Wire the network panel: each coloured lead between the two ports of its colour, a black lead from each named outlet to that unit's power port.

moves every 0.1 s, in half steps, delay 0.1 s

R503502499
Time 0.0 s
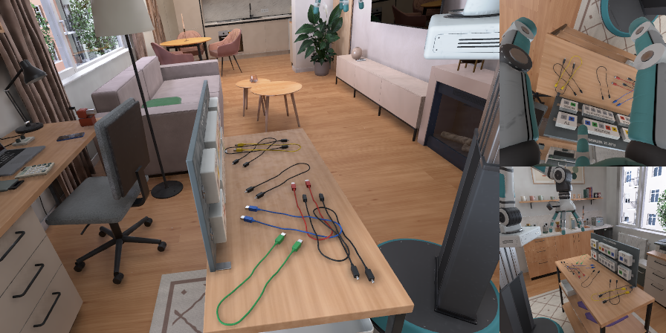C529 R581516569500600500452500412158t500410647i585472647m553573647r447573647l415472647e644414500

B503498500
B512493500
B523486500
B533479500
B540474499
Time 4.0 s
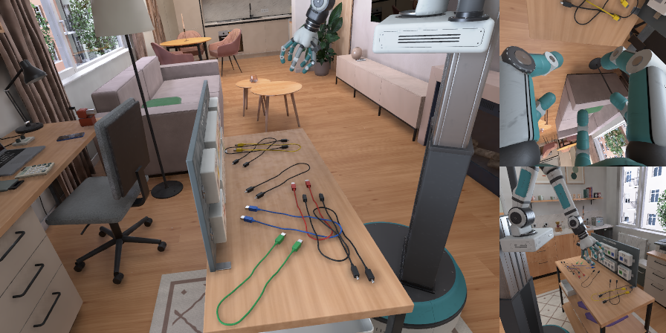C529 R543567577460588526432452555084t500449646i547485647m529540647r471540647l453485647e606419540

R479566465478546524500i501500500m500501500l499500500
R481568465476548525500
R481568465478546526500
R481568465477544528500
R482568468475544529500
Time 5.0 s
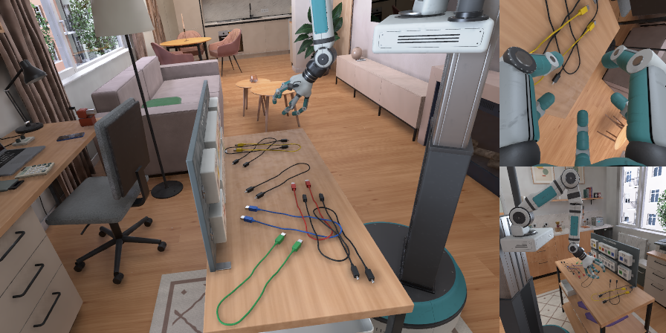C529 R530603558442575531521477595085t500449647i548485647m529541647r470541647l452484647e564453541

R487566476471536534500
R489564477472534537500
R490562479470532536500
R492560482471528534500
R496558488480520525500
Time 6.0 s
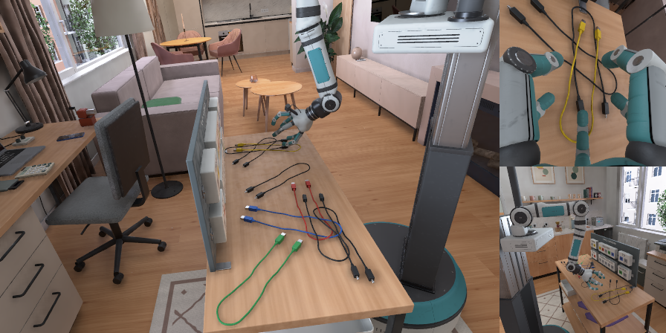C529 R524629550426558534556525579085t500449647i548485647m529541647r470541647l452485647e549494532

hold
hold
R504502501
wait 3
R514498486499488496500t500504500i496501500m498497500r502497500l504501500
R521494467501474492500t500507500i493502500m496494500r504494500l507502500
R505492446501462492500t500510500i490503500m494491500r506492500l510503500
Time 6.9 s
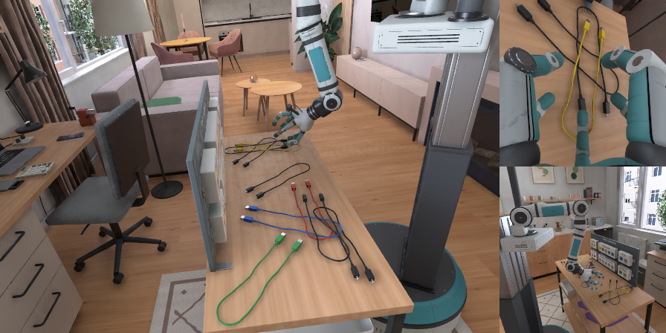C529 R526629548426560529551524583082t500451647i546485647m529540647r471539647l454485647e549493533

R484492428502456490500t500511500i489504500m493490500r507491500l511504500
R471492417502454488500t500511500i489504500m493490500r507491500l511504500
R461490414500454487500t500511500i489504500m493490500r507490500l511504500
R457492412500456489500t500511500i488504500m493490500r507490500l512504500
R455494413500456489500t500511500i488504500m493490500r507490500l512504500
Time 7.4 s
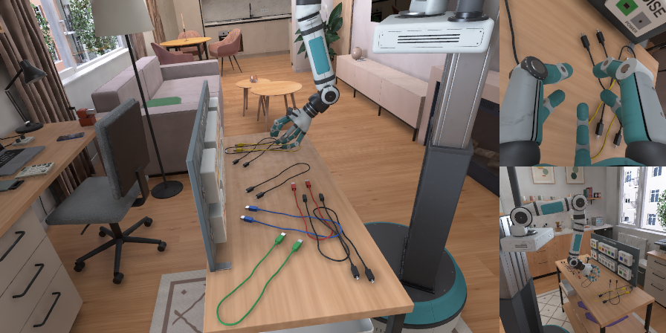C529 R519626526427568500516518597049t500468647i531490647m519526647r481526647l469490647e550485529

R455498413502456488500t500506500i494502500m496495500r505494500l506502500
R452502416502458490500t500506499i494502499m496495499r504495499l506502499
R452508416500456489500t500505498i493502497m496494497r504495497l507502497
R451516418500454487500t500515493i479507488m487482488r512483489l521507488
R458528429500456487500t500502500i499500500m499499500r501499500l501500500
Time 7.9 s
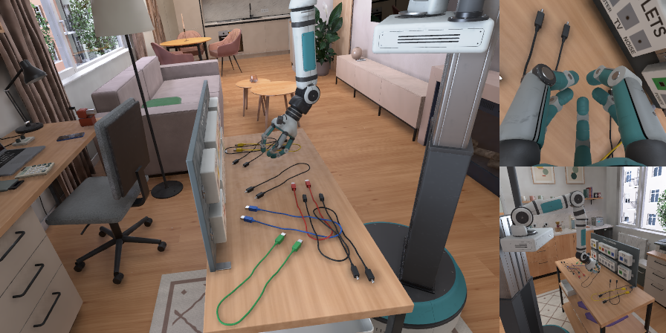C529 R506627502440575473478517596024t500479646i519494646m512516646r488516645l481494646e551480520

R467538443500462489500t500507497i490503495m494492495r506492495l510503495
R481544465500474494500t500494504i509498505m505507505r495507505l491497505
R491542484501488498500
R498528493500496500500i508498504
Rl496499502
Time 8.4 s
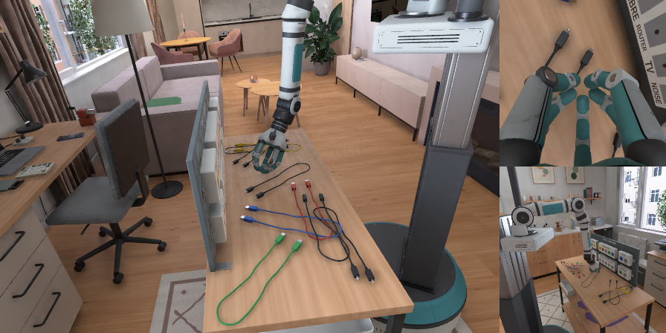C529 R499638490454579461456518588021t500481646i517495645m510514646r489515646l483494645e549488517

hold
hold
hold
R491508490
R478518479498500499500
R472526473498502499500
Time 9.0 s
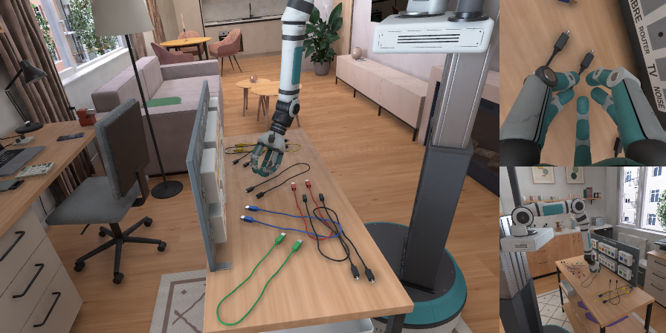C529 R498639488454579460456519588024t500480647i519494646m511516646r488517646l481494647e549491516

R471528475
R477528477
R485528484500502500500
R493524491
R496518494
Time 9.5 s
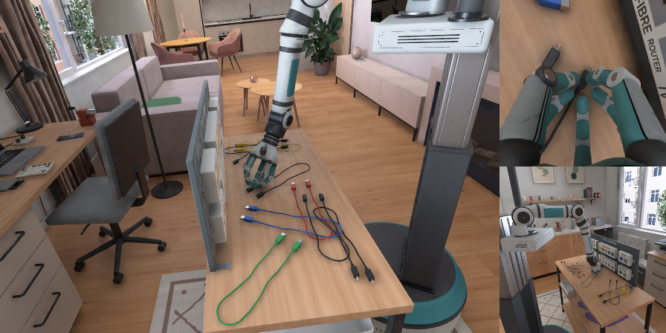C529 R491647482454579460458519588024t500480647i519494646m511516646r488517646l481494647e549500511

hold
hold
R500506500t500504499i497501500m498498500r499499501l500501501
Rt500506499i496501500m497496500r500498501l502502501
Rt500505500i495501500r500498502
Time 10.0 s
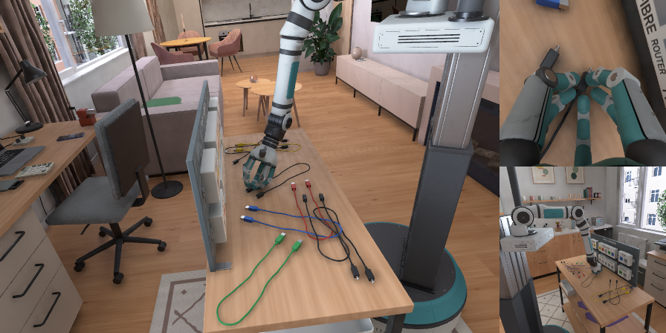C529 R490648482453579460458519589020t500481646i518494647m511515647r491514645l485494645e549502511

Rr500498502l501502502
Rt500501499i497501498m498497498r499499499l500502499
Rt500503499i495502498m497496498r500497499l503502499
Rt500503498m497496498
R504500501t500503499r500497499
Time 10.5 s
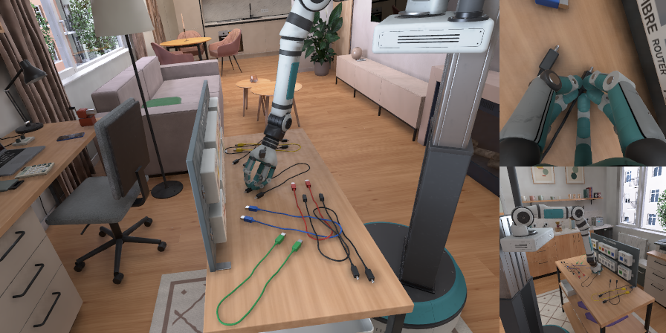C529 R490648482453579460458519589011t500486646i512496645m508510645r493512645l488494645e549502511

R504496501
R502494501
R502492501
R502488501
R502482501
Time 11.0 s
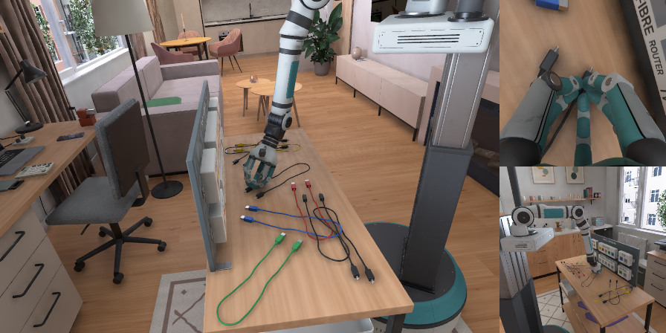C529 R490647482453579460458519588010t500487646i511496645m507510645r493512645l488494646e549501511

R504478499
R503474499
R502470501
R502476501
R502488501
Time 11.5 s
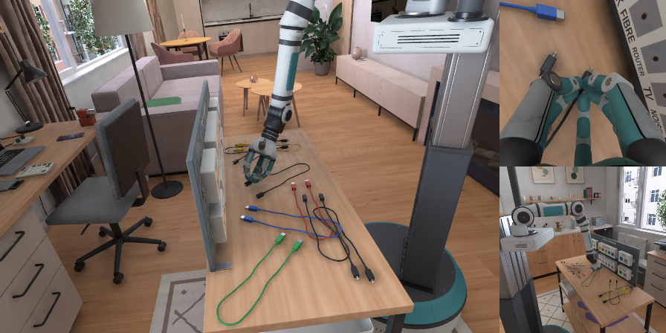C529 R490640482453579460458519589010t500487646i511496645m507510645r493512645l488494646e549495511

R502498501
hold
hold
R504478501
R506456500499506502500
R515442499499516502500
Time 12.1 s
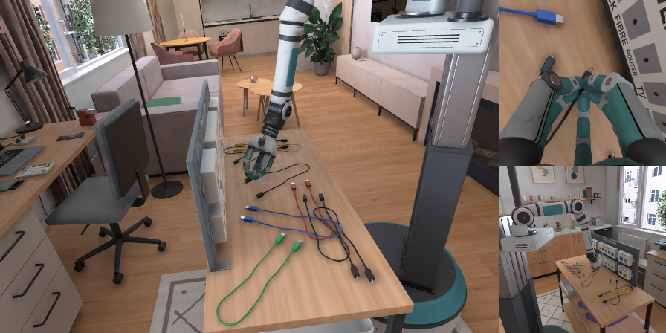C529 R490636482453579461458519589010t500487646i511496645m507510645r493512645l488494646e549491511

R522442497499526502500
R527452497499532502500
R529468498499536502500
R522482497499536502500
R511492498499536504500
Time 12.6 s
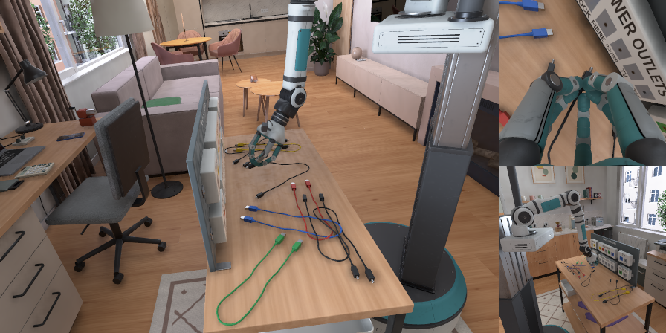C529 R495624482444578473480520596010t500487646i511496645m507510645r493512645l488494646e553477504

R495502496501536504500
R476512496501536503500
R453518494499530502500
R439518493499522502500
R444516497
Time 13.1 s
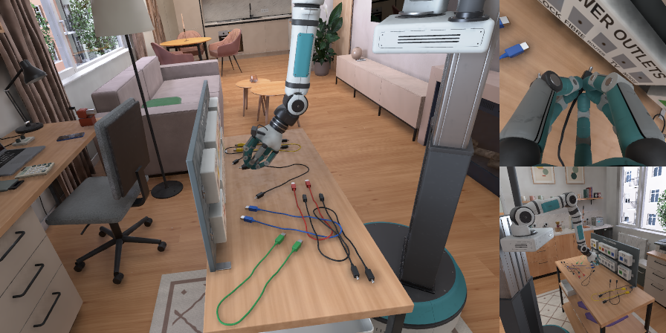C529 R489626481436576493513520597010t500487646i511496645m507510645r493512645l488494646e555480495

R458512498500504500500
R478504501
R496500501
hold
hold
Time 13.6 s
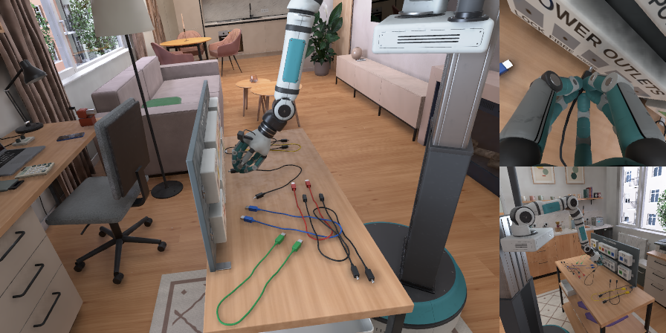C529 R480627480436576495516520597010t500487646i511496645m507510645r493512645l488494646e554485494

R494500498
R486502497500502500500
R487504500
R492504499
R496506501
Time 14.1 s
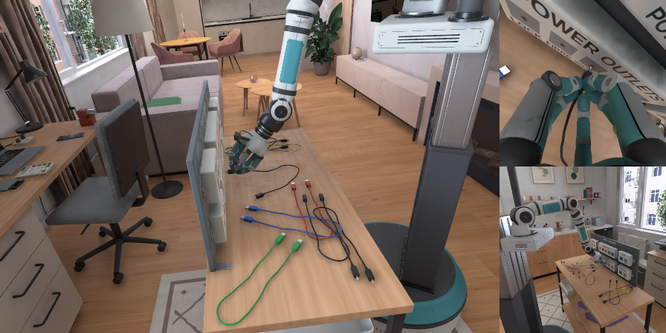C529 R478628480436577496517520597010t500487646i511496645m507510645r493512645l488494646e554486494

R496506501
R496504501
R494502500
Rl503502498
hold
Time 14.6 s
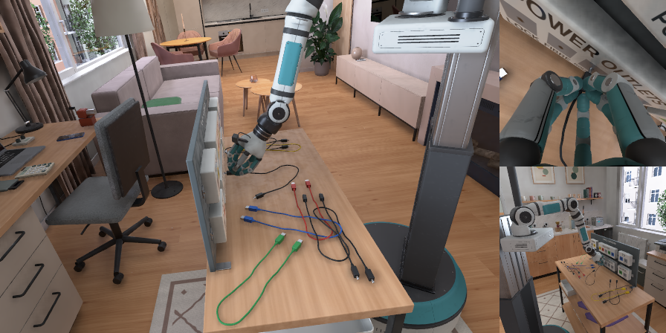C529 R476629480436577496517520597010t500487646i511496645m507510645r492512645l487495646e553488495

hold
R499498502499500515500
R501498503499500527500
R502498501497500531500
R503498499497500531500
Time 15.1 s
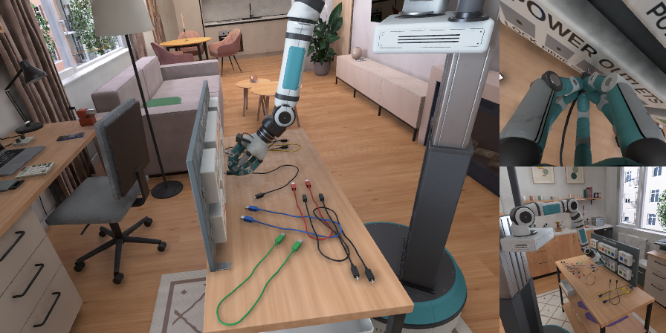C529 R476629480427569495515522596010t500488645i511496645m507510645r492512645l487495646e553490494

R502496501497500531500
R500498500499500532500
R500498500498500533500
R498496499497500531500
R494496500497500520500
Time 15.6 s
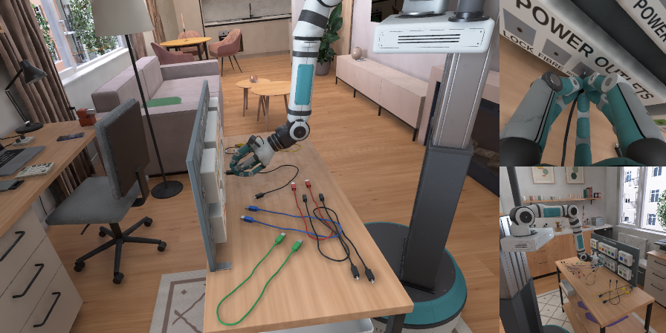C529 R477628480412546494508527596010t500488645i511496645m507510645r492512645l485495646e553500492

hold
R487496500
R483496500
R481496499
R477494498
